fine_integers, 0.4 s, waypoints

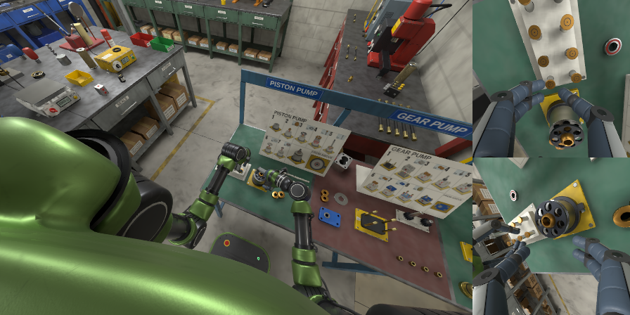R 463 43 948, 21 47 -86, -34 -79 -51, 66, tips 0 -42 146, 12 41 147, -12 41 147. L 507 169 912, 0 0 -100, 93 -36 0, 20, tips 0 19 145, 12 -18 146, -12 -18 146. Base. Camera 96 28 1701, 49 21 -85, 39 -92 0
46328,4282,94761,-25564,5339,-1581,6617,0,-4226,14574,1151,4094,14661,-1151,4107,14690,50744,16865,91219,-25899,-17760,53,2024,0,1947,14535,1152,-1787,14615,-1151,-1787,14615,0,0,0

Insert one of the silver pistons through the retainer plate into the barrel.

45094,3807,95229,-23923,5721,-1946,6649,0,-4293,14593,1151,4148,14663,-1151,4141,14692,50764,16868,91211,-25904,-17755,44,2043,0,1917,14459,1152,-1842,14611,-1151,-1842,14611,16,1,0
